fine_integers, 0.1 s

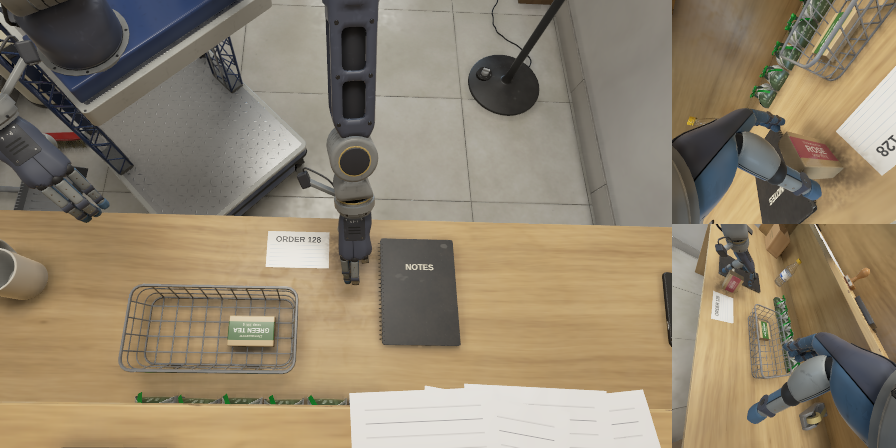R 492 -288 1025, 0 0 -100, 100 0 0, 81, tips 13 -10 103, 18 89 104, 3 90 105, -11 90 102. L 806 -37 831, 11 8 -99, -72 70 -2, 81, tips 13 11 103, 20 -90 104, 5 -90 105, -9 -34 55. Camera 903 -210 1571, -20 25 -95, 70 72 4
49188,-28818,102508,-22202,-22202,20,8060,1251,-1033,10330,1776,8897,10428,329,8961,10529,-1056,8988,10218,80557,-3691,83132,-11712,27726,539,8060,1321,1086,10306,2017,-8955,10383,541,-9002,10498,-861,-3383,5531

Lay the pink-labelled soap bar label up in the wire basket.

49198,-28800,102506,-22210,-22207,11,8060,1251,-1032,10330,1776,8896,10428,329,8961,10529,-1056,8988,10219,80440,-3636,83371,-11120,26387,1416,8060,1316,1088,10303,2022,-8960,10380,545,-9007,10493,-861,-3404,5486
